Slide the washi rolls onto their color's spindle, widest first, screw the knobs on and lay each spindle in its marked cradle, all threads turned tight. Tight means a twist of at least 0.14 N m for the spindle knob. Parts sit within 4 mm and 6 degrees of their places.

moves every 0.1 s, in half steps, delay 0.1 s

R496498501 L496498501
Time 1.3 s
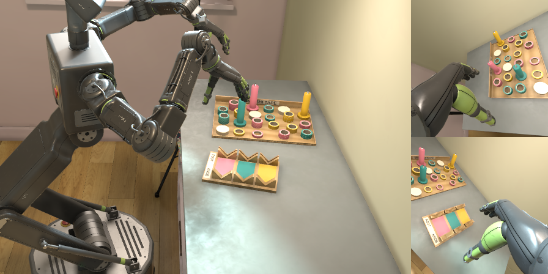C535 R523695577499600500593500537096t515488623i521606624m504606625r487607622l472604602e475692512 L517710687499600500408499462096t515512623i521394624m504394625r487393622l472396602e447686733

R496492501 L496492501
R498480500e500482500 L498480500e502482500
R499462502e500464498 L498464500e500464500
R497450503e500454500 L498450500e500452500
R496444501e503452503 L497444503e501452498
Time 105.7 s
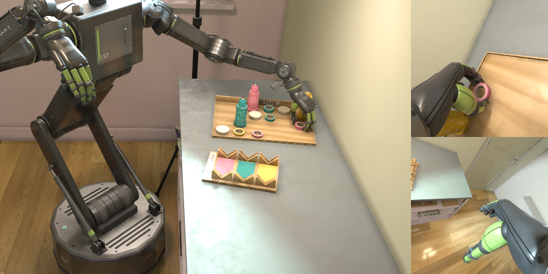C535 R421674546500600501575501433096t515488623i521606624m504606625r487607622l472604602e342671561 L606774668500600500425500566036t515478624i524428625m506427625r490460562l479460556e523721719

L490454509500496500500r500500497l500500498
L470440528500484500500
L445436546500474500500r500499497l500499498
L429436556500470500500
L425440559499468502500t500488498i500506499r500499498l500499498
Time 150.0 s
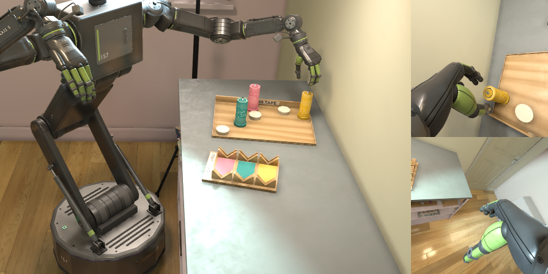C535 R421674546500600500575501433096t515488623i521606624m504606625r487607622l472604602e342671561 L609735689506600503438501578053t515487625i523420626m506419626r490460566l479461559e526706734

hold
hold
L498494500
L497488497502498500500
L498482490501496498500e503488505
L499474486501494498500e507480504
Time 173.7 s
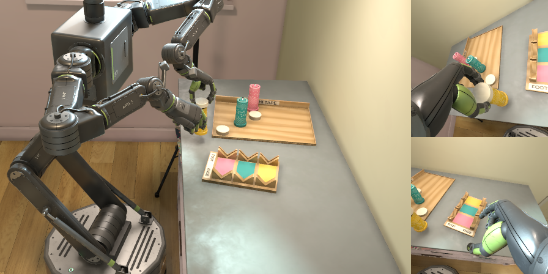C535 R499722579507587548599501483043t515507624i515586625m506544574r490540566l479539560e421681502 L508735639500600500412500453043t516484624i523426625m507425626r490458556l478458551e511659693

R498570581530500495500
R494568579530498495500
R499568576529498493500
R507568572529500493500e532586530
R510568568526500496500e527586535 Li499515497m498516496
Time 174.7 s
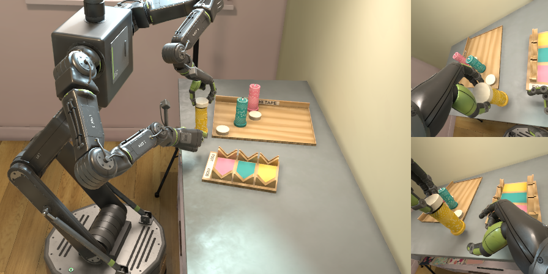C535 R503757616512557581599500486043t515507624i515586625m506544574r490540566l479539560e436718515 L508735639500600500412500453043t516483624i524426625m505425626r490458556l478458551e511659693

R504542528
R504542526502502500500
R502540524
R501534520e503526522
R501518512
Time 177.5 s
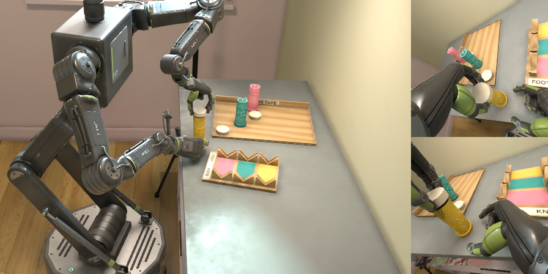C535 R505772626512558581599500485043t515507624i515586625m506544574r490540566l479539560e439731525 L507745640501600500412501453045t514485624i524425625m507424626r490458556l478458551e513666691

R508504533480498503500 L499500502500494500500t500510500i500489500m500489500r500502502l500501501
R505504532484498502500 L500498500500486500500t501508500i500490500m500492500r500502506l500501503e499498488
R504504526490500500500 L500496498500478500500t501504500i499494500l500501503
R503504522e520502522 L501496496500472500500l501502506
R503504520e515502519 L501498496500470500500r500500502l500501503
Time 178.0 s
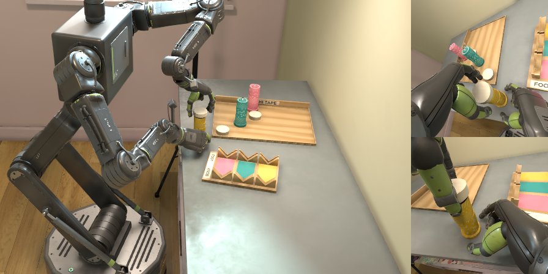C535 R507774634510570570599500486043t515507624i515586625m506544574r490540566l479539560e450731533 L507746640500600500416500445065t515494624i524414625m507413626r490460561l478459554e513667689

R505504521 L501498498500470500500t500499500m500501499r500500502l500500503e500498482
R503504514 L501500498500474500500r500500502l500500502e497486480
L501498498500478500500r500500502
L500496500500486500500r500500502
R498498500 Ll501500501
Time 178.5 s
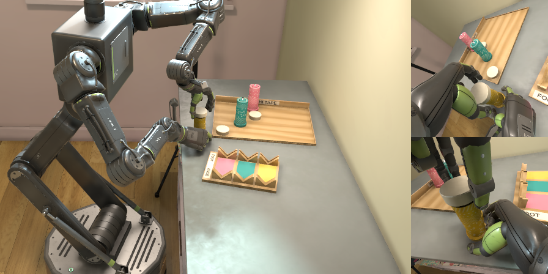C535 R508775638510570570599500486043t515507624i515586625m506544574r490540566l479539560e453732536 L508746639500600500433500426063t515493624i523414625m506414625r490460564l478461558e513666684

Lr500500501
hold
Rt500504500i500498500 Lt500497500i500502500m500502500
R500498502t500513500i500488500 L497498503t500488500i500512500m500512500
R503498503t500513500 L494498508t500488500
R503498503498500500500t500511500i500488500 L496498509t500489500i500512500m500511500e499492504
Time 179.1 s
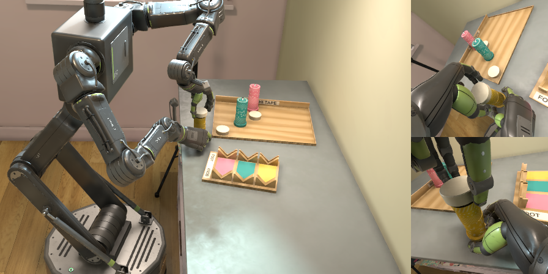C535 R508775638510570570599500486032t515514624i515580626m506544574r490540566l479539560e453732536 L508746639500600500435500424050t515486624i523421625m506421625r490460566l479461559e513666684

R500500502t500504499i500495499m500500499l500500499 L497498505t500495500i500500499m500501500
Rt502516497i502485497m500500497r500500498l500500497 Lt501484497i499504499m500506498r500500497l500500498
R498500500t502528493i503474493r500500497 Lt502472493i499509498m499511496
Rt502529493i503474493m500500497r500500497l501501497 Lt502473493i499511498m499513495r500500497l501500497
Rt502531492i503471492m500500497r500500497l501501498 Lt502471492i499516497m499519495r500500497
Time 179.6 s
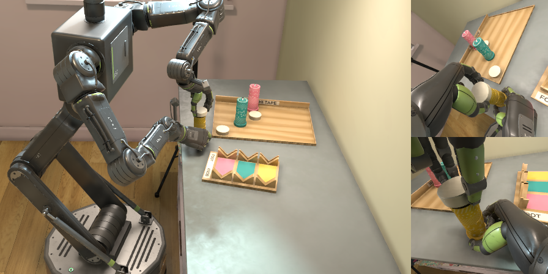C535 R508775638510571570599500486029t516517624i516576625m506544571r490540563l479540556e454732537 L507746640500600500435500424043t515481624i524424625m506422625r490460563l479461557e513665685

Rm500500497r500500497l501501498 Lr500500497l501499498
Rt502531492m500500497r500500497l500500498 Lr500500497l500500498
Rm500500497r500500497l500500498 L499498502500518500500r500500497l500500498
L498498500500544500500
Rm500500497r500501497l500501498 L498498500500570500500m500517495r500499497l500499498
L498498500500590498500e493472551
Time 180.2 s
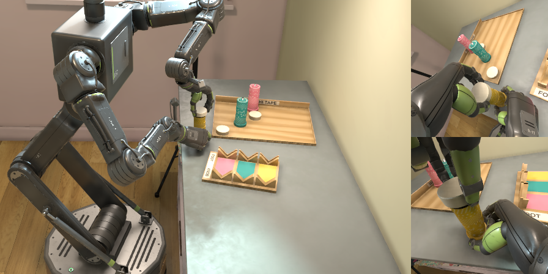C535 R508775638510571570599500486029t516517624i516576625m506544567r490540559l479540553e454732537 L507746640500600500424500435042t516482624i524426625m506423625r490460559l479460554e513664686

L498498500500600498500
Rm500501498r500501499l500501499 L498498500500602500500t501470492i498513497r499499499l500499499e483472584
L498498500500602500500
L496498499500604500500e470520626
Rr500502499 L498500500500604500500r500498499l500499499
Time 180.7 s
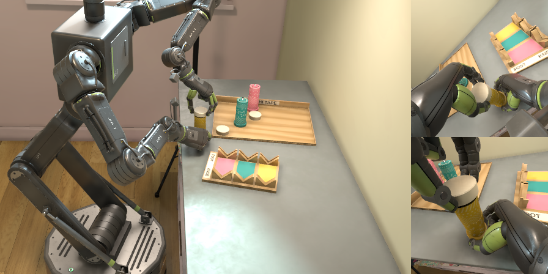C535 R508775638510571570599500486029t516517624i515576625m506545563r490541557l478542551e453732537 L507746640500600500402500520043t516482624i524426625m506423625r490458557l478459552e509658705

L500500502498604499500
L498500500498600500500
L498500499500596500500e475430498
L500498498500578500500e487424464
L502498500500548500500e496458472
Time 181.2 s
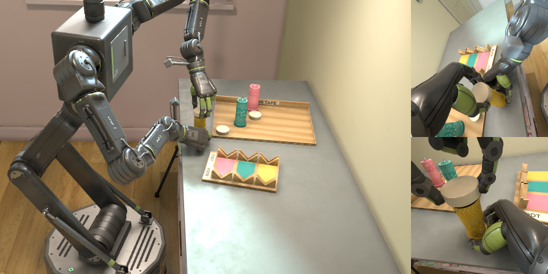C535 R508775638510571570599500485029t516517624i515576625m506545563r490543556l478542551e453732537 L506746640500600501460500592042t516482624i523426625m506423625r490457556l478458551e500653724

L502498500498528500500t500470492e499490494
L500498500498524500500e500502502
L502498500500522498500e503510503
L501498498500522498500
L498498499500524500500
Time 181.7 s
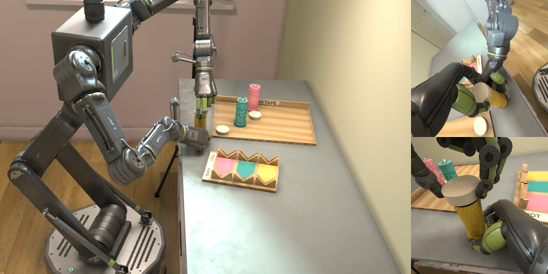C535 R508775638510571570599500486029t516517624i515577625m506545563r490543556l478542551e454732537 L507746640500600500492500600043t515482624i523426625m506423625r490457556l478458551e499648721

L496500499500526500500
L498498499498526500500e503562532
L500498498500542498500e507584529
L498500500500566498500e512600518
L499500502500582500500e521588491
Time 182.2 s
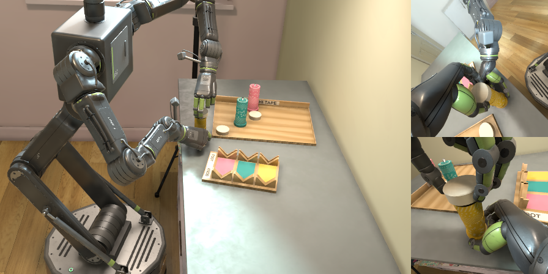C535 R508775638510571570599500486029t516517624i515577625m506545563r490543556l478542551e454732537 L507746640500600501519499598042t515482624i523426625m506423625r490457556l478458551e501664729

L498500500500592500500
Rt500530492i504470492r499500500 L498500499500600500500e536530436
L498500499500604500500
L498500499500604500500e534510416
L498500500502604500500
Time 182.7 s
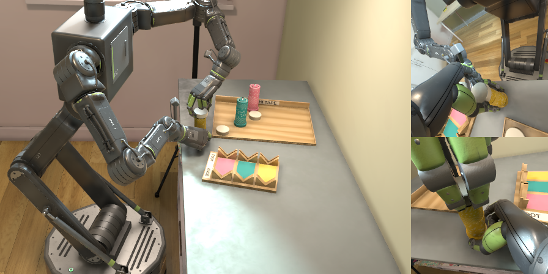C535 R508775638510571570599500486029t516517624i516577625m506545563r490543556l478542551e454732537 L507746640500600499591500541042t515482624i523426625m506423625r490457556l478458551e510678713

L498500500502606500500e524500410
L498502500502606500500e518484410
L498502500501600498500
L498500500503584497500e506486437
L498502500504560499500t500480496i499508499m501512497
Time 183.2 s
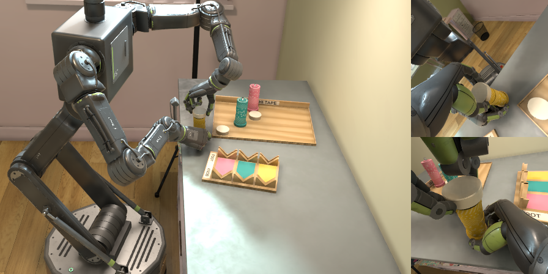C535 R508775638510571570599500486029t515517624i517576625m506545563r490543556l478542551e453732537 L507746640500600499590500457042t515482624i523426625m506423625r490457556l478458551e514677696

L500502502502532500500t500495500i500502500m500503500
L500502502501512498500t500501500i500498500m500499500
Lt500503500i500496500m499496500
Lt500507500i500493500m500493500r500501501l500500501
L498500500t500510499i500489500m500490499r500502503l501502503
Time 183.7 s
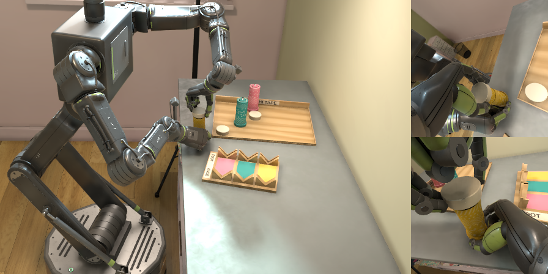C535 R508775638510571570599500486029t515517624i517576625m506545563r490543556l478542551e454732537 L507746640500600500574500433047t515485625i524424625m506421626r490457556l478458551e514675690

Lt500506500i500492500m500496500r500503505l501503504
Lt500502500i500497500r500501506l500501503
Rt503531492 Lt500499500r500501504l500501502
Lm501501500l500500502
L499498502500492500500r500500502
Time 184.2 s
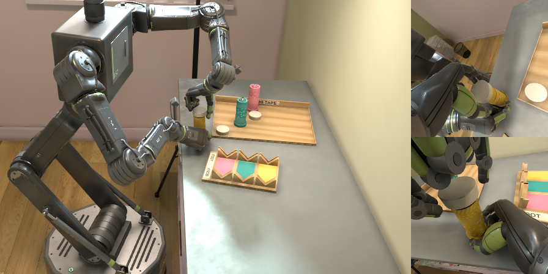C535 R508775638510571570599500486029t515517624i517576625m506545563r490543556l478542551e454732537 L507746640500600500574500433063t515492624i524415625m506415625r490459562l478460555e514675690

L498498500498468500500r500500502l500500502
L498498500498442500500r500500502e498506535
L498498500500420500500r500500502l501500502
L498498500500404500500e491504566
L496498501498398500500
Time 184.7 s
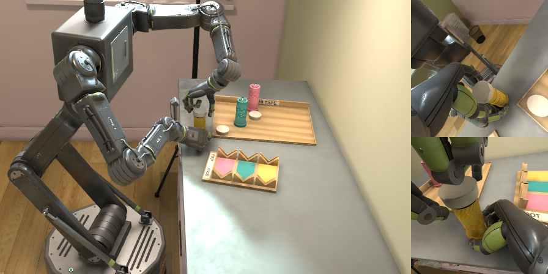C535 R508775638510571570599500486029t516517624i517576625m506545563r490543556l478542551e454732537 L507746640500600500594500467062t515492624i524415625m507415625r490460565l478461558e514677697

L496498501498398500500l500500501e479502585
L496498501498398500500
L498498500498398500500e468488582
L498498499498396500500
L498496499498398500500
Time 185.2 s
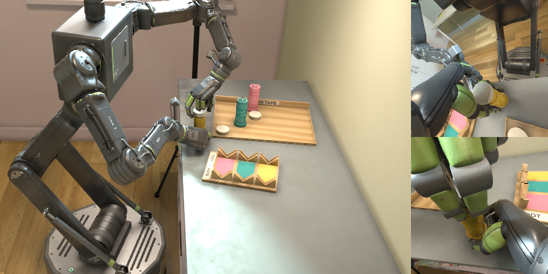C535 R508775638510571570599500486029t516517624i517577625m506545563r490543556l478542551e453732537 L507746640500600500581500559062t515492624i524415625m507415625r490460566l478461559e507676720

L498496499498408500500e467468551
L500498498500414500500e477444524
L499498496500428500500e486432501
L497496497498444500500
L496498499498454500500e493472497
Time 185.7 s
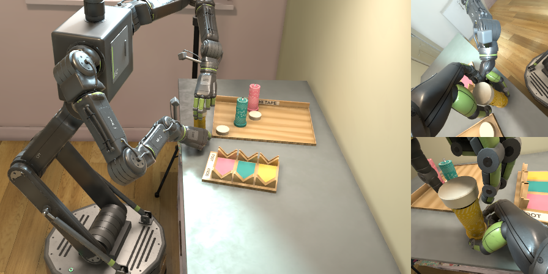C535 R508775638510571570599500486029t516517624i517577625m506545563r490543556l478542551e454732537 L507746640500600500510500599062t515492624i524415625m507415625r490460566l478460559e500664730

L496498499500456500500e495514514
L498498499500452500500e497546521
L500498500500442500500
Rt504531492i502470492 L502498500500434500500
L502498500500428500500
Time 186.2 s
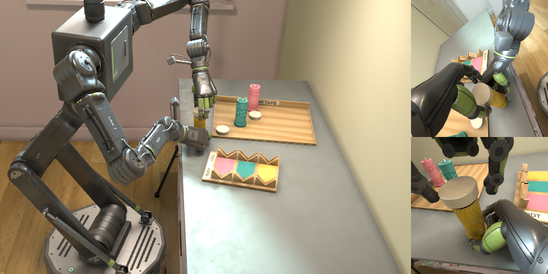C535 R508775638510571570599500486029t516517624i517577625m506545563r490543556l478542551e454732537 L506746640500600500465500594062t515492624i524415625m507415625r490460566l478460559e499668733

L501498498500414498500
L501498498498402499500e542534435
L500496498498398500500
L500498498500398500500
L500500500502396500500e543524387
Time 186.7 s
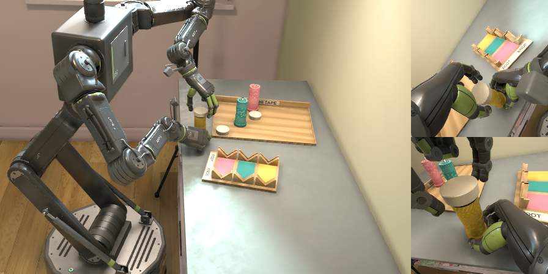C535 R508775638510571570599500486029t517517624i516577625m506545563r490543556l478542551e454732537 L507746640500600499404500529062t515492624i524415625m507415625r490460566l478460559e509681716

Re502500500 L498500500502396501500e532496384
L496498501500396502500e521460386
L496498501502402501500e512434401
L498498500502416501500e502436419
L498498500502436500500e495448442
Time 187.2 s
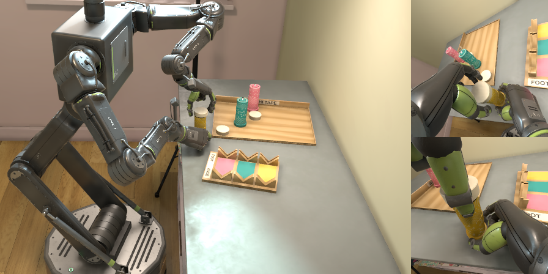C535 R508775638510571570599500486029t517517624i516577625m506545563r490543556l478542551e454732537 L507746640500600499416499446062t515492624i524415625m507415625r490460566l478460559e514675693

Rt502530492 L499498502500464500500
L497498503500488502500
L499496502
hold
Lt500492500i500508500m500507500
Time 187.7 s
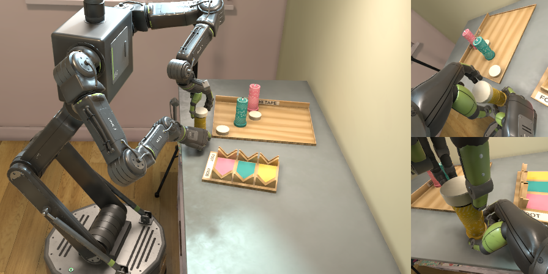C535 R508775638510571570599500486029t517517624i516577625m506545563r490543556l478542551e454732537 L507746640500600500436500423062t515492624i524415625m507415625r490460566l478460559e513668686

L500498502t500487500i500513500m500512500
L503496503t500488500i500512500m500512500
Lt500498500i500501500m500501500
Lt501486498i499504499m499504498r500500498l500500498
Lt502474494i499509498m499509496r500500497
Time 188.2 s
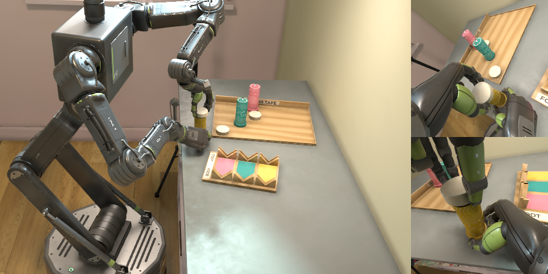C535 R508775638510571570599500486029t517517624i516577625m506545563r490543556l478542551e454732537 L508746641500600500436500424046t515485625i524424626m507424626r490460566l478460559e513668686

Lt503471493i499513498m499513496l501500497
Lt503470492i498517497m500516496r500500497
Rt501530492 L498496500500506498500r500500497l501499498
L498496500500528498500l501499498e497484507
L498498500500554500500r500500497l500500498
